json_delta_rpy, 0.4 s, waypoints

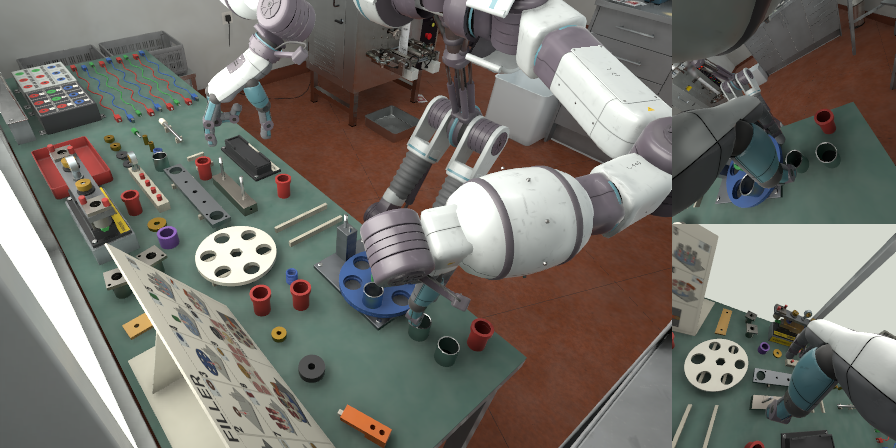R 659 -1 225, 0 -1 -100, 94 -34 0, 61, tips 21 3 153, 21 113 154, 9 55 92. L 574 477 82, 0 0 -100, 96 27 0, 27, tips 21 -25 153, 22 -91 155, 8 -54 92. Base. Camera 1019 753 710, -48 -57 -67, -78 62 3

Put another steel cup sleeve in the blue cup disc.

{"right": {"position": {"x": -0.1, "y": 0.4, "z": 0.6}, "thumb": {"thumb_x": 0.1, "thumb_y": 0.0, "thumb_z": 0.1}, "index": {"index_x": 0.0, "index_y": 0.4, "index_z": 0.0}, "middle": {"middle_x": 0.0, "middle_y": -0.4, "middle_z": -0.7}}, "left": {"position": {"x": -1.0, "y": 0.0, "z": -39.9}, "rotation": {"roll": 0.0, "pitch": -0.1, "yaw": 0.0}, "grip": 0.24, "thumb": {"thumb_x": 0.0, "thumb_y": 1.5, "thumb_z": 0.0}, "index": {"index_x": 0.0, "index_y": -1.5, "index_z": 0.0}, "middle": {"middle_x": -0.1, "middle_y": -0.1, "middle_z": 0.2}}}
